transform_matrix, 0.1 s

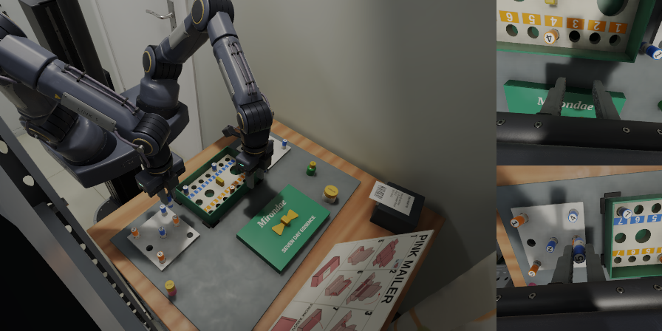R 454 -130 125, 0 0 -100, 0 100 0, 15. L 579 87 99, 7 0 -100, -1 100 0, 36. Base. Camera 902 -371 784, -41 53 -75, 77 64 3
right matrix: -1.000 -0.005 0.004 0.454 -0.005 1.000 0.002 -0.130 -0.004 0.002 -1.000 0.125; gripper: 0.015
left matrix: -0.997 -0.007 0.070 0.579 -0.007 1.000 0.001 0.087 -0.070 0.001 -0.998 0.099; gripper: 0.036
base: 0.000 0.000 0.000

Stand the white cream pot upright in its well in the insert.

right matrix: -1.000 -0.005 0.005 0.446 -0.005 1.000 0.004 -0.087 -0.005 0.004 -1.000 0.125; gripper: 0.011
left matrix: -0.992 -0.005 0.126 0.624 -0.005 1.000 0.001 0.124 -0.126 0.001 -0.992 0.099; gripper: 0.054
